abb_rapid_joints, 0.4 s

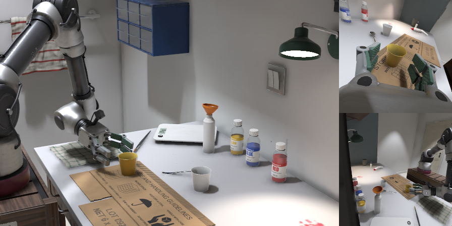R joints -48 58 104 119 -83 164, 648 79 59, 37 -89 -26, -92 -38 0, 82. Camera 150 -1327 667, 41 86 -31, 90 -43 -1
MoveAbsJ [-48.0,58.4,103.6,118.6,-83.4,163.7], vmax, fine, tool0;
g_MoveTo 81.7;

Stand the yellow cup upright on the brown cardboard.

MoveAbsJ [-51.0,52.2,103.7,121.8,-87.4,159.0], vmax, fine, tool0;
